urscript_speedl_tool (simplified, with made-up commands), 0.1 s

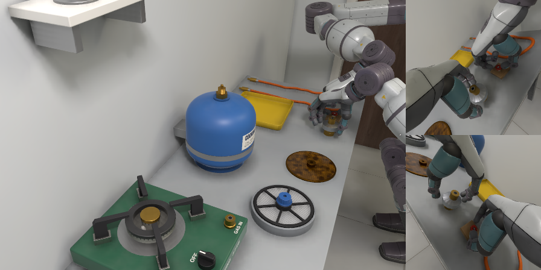R 491 678 1172, 0 100 0, -100 0 2, 12, tips 24 35 133, 26 81 135, 8 55 93. L 437 658 1064, -1 100 1, 62 1 -78, 65, tips 22 -15 153, 34 -101 155, 9 -101 154. Base. Camera 700, 0 55 83, 100 -1 0

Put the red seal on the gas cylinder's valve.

right: speedl(in_tool([0.000, 0.000, 0.000, 0.00, 0.00, 0.00]), a=5)
right: rq_move(235)
right: set_thumb([0.001, 0.028, 0.000])
right: set_index([0.000, -0.031, 0.001])
right: set_middle([0.000, 0.000, 0.000])
left: speedl(in_tool([0.000, 0.000, 0.000, 0.00, 0.00, 0.00]), a=5)
left: rq_move(115)
left: set_thumb([0.000, 0.000, 0.000])
left: set_index([0.000, 0.000, 0.000])
left: set_middle([0.000, 0.000, 0.000])
set_base([0.000, 0.000, 0.00])
